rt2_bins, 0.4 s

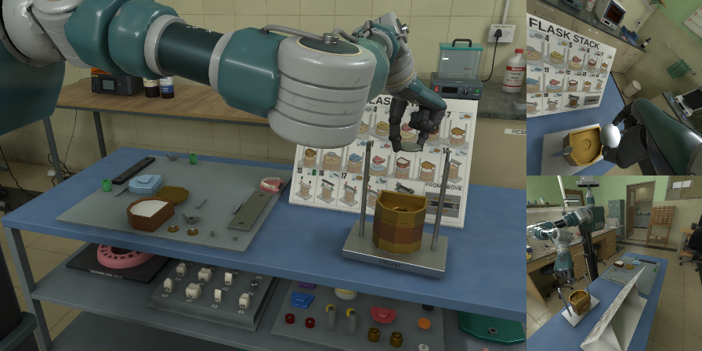R 390 -598 1099, -1 1 -100, 68 -74 -1, 25, tips 15 19 124, 15 74 125, 6 45 63, -10 42 56, -22 42 51. Base. Camera -450 -585 1397, 86 29 -41, 31 -95 -2

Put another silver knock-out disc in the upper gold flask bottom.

0 128 127 65 131 127 127 229 128 128 128 128 128 128 128 128 128 128 128 128 128 128 128 128 128 128
